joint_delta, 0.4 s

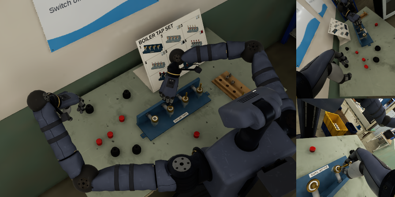R joints 106 12 -110 80 -33 69 96, 455 53 948, 0 0 -100, -71 70 0, 0, tips 15 37 124, 16 55 125, 6 46 63, -10 43 56, -22 41 51. L joints 75 68 -33 71 104 -110 -53, 480 481 1093, 1 0 -100, -44 90 0, 35, tips 15 -22 124, 24 -72 125, 6 -72 126, -10 -40 66, -21 -39 59. Torso joints 622. Base. Camera -253 512 2139, 53 -25 -81, -43 -90 0

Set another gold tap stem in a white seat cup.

R461522523483530517459501t501509497i502491496m500500500r500499500l501500500 L499502501500501500499499t500500500i500500500r500500499l500500500 B500500500
